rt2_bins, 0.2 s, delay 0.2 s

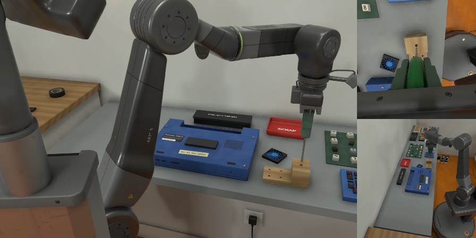R 267 -493 987, 0 0 -100, -95 30 0, 24. Base. Camera -486 -192 1438, 88 3 -47, 0 -100 -5

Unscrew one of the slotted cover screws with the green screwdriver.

0 130 142 128 128 128 128 255 128 128 128
